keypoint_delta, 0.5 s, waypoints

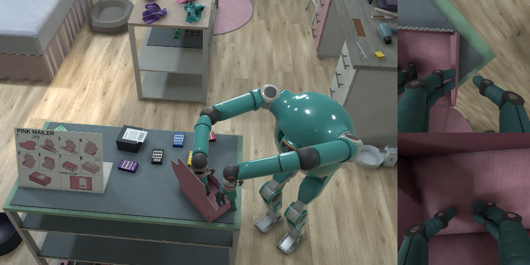R 9 1599 1105, 1 100 -2, 59 -2 -81, 29, tips 0 -23 145, 12 23 147, -12 23 147. L 123 1531 986, -6 100 -3, 60 1 -80, 28, tips 0 24 145, 12 -21 145, -12 -22 146. Base. Camera 2467, 0 73 68, 100 0 0

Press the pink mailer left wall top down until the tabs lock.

R497511501497501506507499493t500491503i500500499m500500500 L498515498505499496500500503t500500500i500495503m500497501
